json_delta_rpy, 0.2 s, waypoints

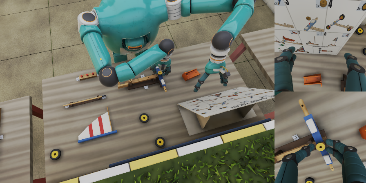R 339 96 878, 0 -1 -100, 33 94 -1, 29, tips 0 -24 145, 12 22 147, -12 23 147. L 543 270 1006, 42 0 -91, 0 -100 0, 126, tips 0 75 145, 12 -74 147, -12 -74 147. Base. Camera 769 -159 1715, -38 10 -92, 26 96 0

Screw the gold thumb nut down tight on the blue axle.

{"right": {"position": {"x": 0.3, "y": -1.0, "z": 0.0}, "rotation": {"roll": 0.0, "pitch": 0.0, "yaw": 24.0}, "thumb": {"thumb_x": 0.0, "thumb_y": 0.1, "thumb_z": -0.3}, "index": {"index_x": 0.0, "index_y": 0.1, "index_z": -0.1}, "middle": {"middle_x": 0.0, "middle_y": -0.1, "middle_z": 0.1}}, "left": {"position": {"x": 0.0, "y": 0.2, "z": -0.2}}, "base": {"forward": 0.0, "left": -0.1, "turn_left": 0.0}}
